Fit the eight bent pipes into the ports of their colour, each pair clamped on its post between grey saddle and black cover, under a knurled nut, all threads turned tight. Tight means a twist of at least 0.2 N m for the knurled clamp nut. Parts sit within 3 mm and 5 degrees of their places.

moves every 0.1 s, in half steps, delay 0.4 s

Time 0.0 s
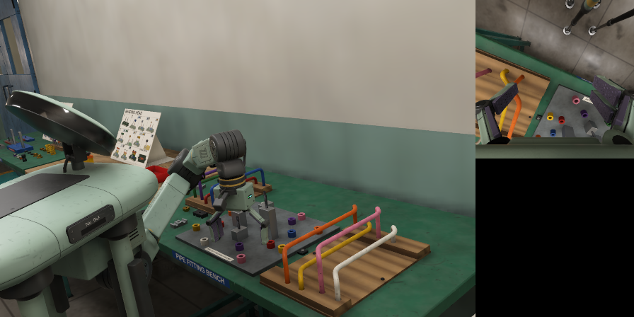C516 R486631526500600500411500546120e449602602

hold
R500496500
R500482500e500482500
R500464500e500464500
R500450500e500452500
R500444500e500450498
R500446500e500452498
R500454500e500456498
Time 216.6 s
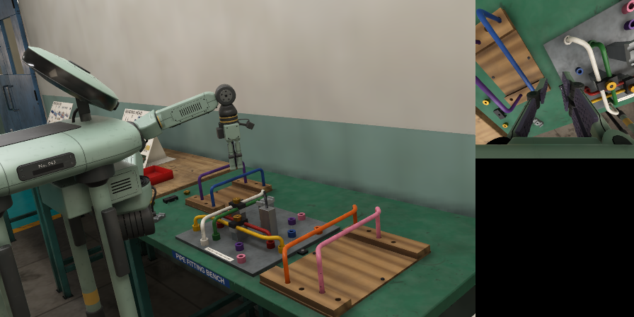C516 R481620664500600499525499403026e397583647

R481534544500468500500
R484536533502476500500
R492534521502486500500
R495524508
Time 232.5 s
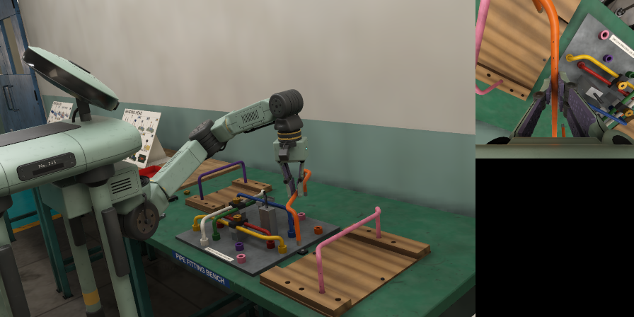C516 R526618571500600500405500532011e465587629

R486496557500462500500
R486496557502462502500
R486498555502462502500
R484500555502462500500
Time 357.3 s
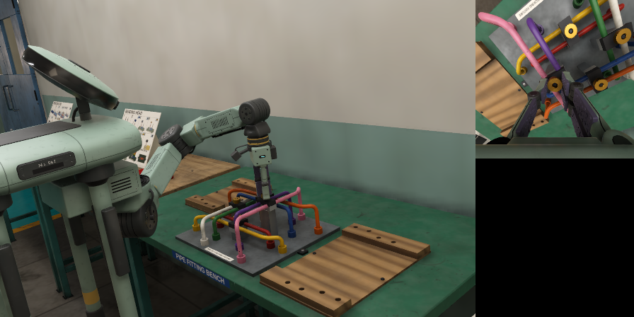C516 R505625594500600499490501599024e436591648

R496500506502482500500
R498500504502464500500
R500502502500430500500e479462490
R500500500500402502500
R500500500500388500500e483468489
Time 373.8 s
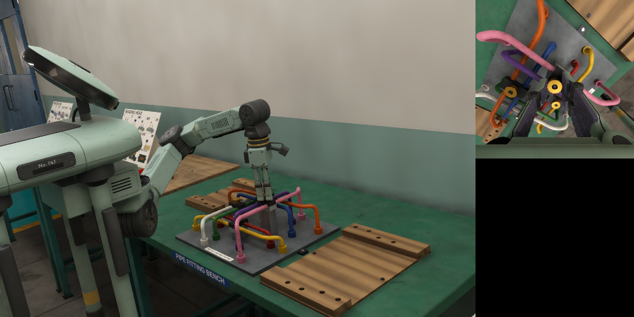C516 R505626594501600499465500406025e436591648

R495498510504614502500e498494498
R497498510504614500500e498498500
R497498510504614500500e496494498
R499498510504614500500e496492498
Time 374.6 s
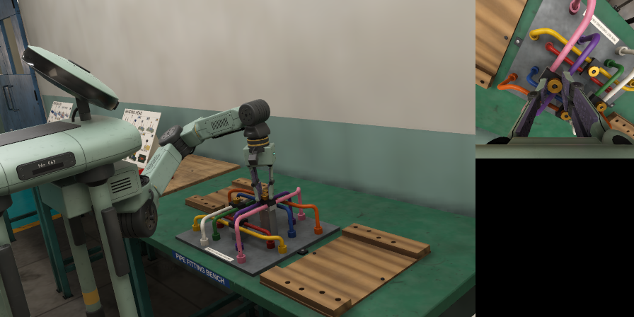C516 R504626594500600499408501539024e436592648

R501498508502560498500e496498500
R501498508502548498500e490484497
R501498508502536498500e490484497
R499498508502526500500
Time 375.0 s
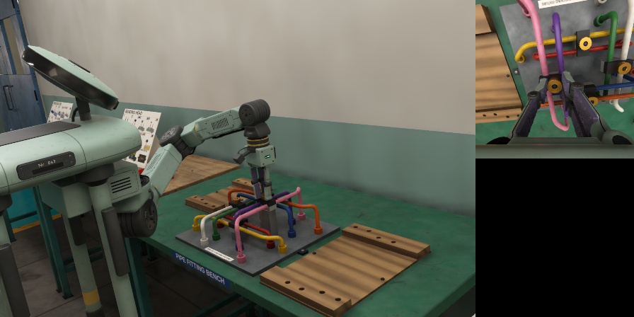C516 R504626594500600499454501589025e437592648

R498498506502516500500
R498498506502508500500
hold
hold
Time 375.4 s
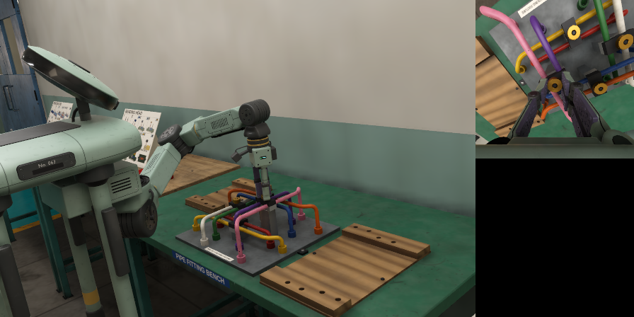C516 R505626594500600499483501599024e436591648

R500500500500500500500
hold
hold
hold
R500500502500500500512
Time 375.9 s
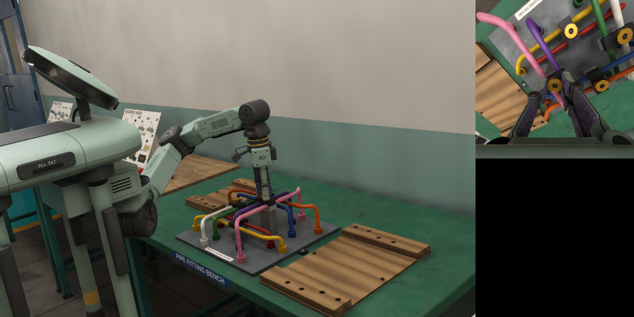C516 R505626594501600499488501599024e436591648

hold
hold
hold
hold
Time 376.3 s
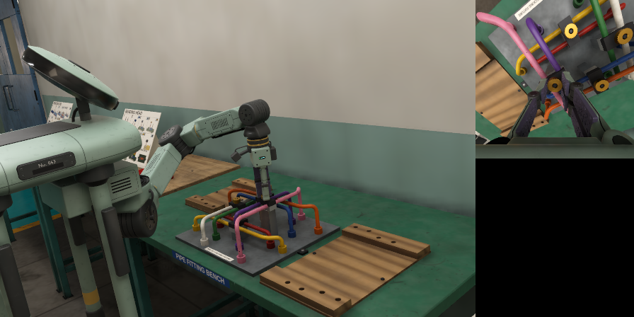C516 R505626594501600499488501599024e436591648

hold
R498488502
R496474506502502502500
R496450504
R494432500502498500524
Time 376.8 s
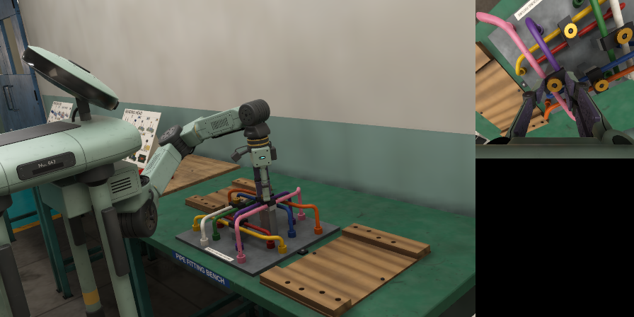C516 R505626594501600499488501599036e436591648

R482416495500490500500
R465410491500482500500
R453420486500476500500e465446483
R447438486500472500500
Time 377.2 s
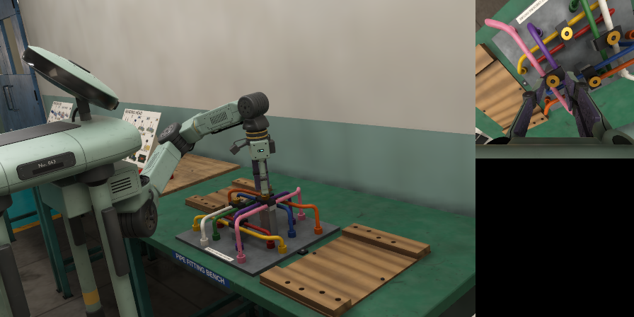C516 R504617595500600500488500599036e436587646

R453460487500474500500
R461476489500478502500
R475492492500486502500
R486502497
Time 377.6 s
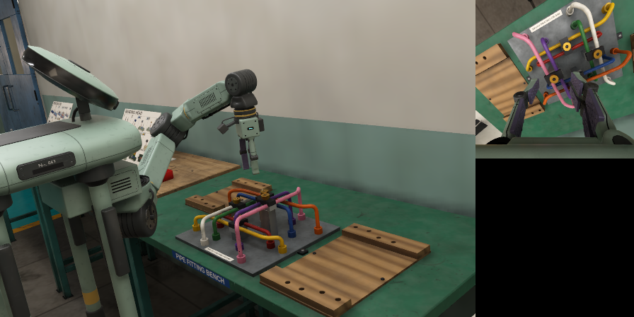C516 R497602593501600500475500597060e432579643

hold
R498502500
hold
hold
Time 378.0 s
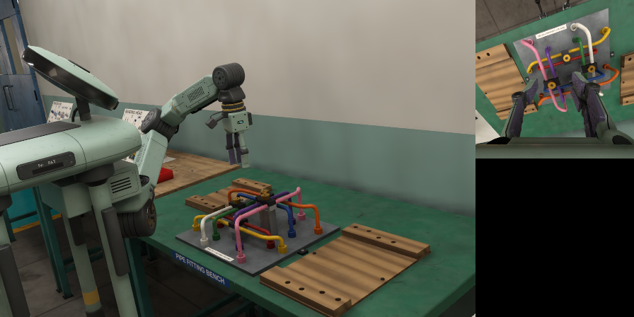C516 R490598591500600500462500593060e426574642

hold
hold
hold
hold
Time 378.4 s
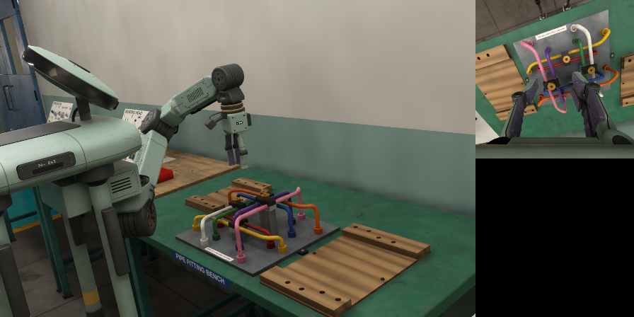C516 R489598590500600500463500593060e425574642

hold
hold
hold
hold
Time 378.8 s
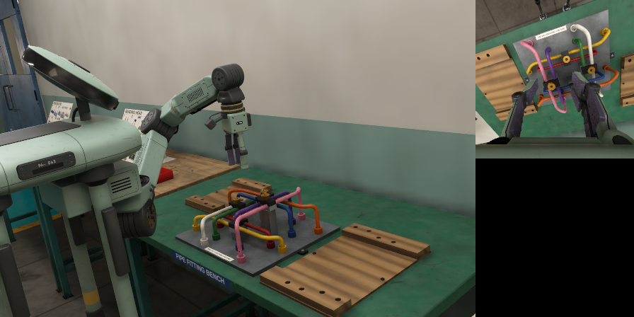C516 R489598591500600500463500593060e425574642

done
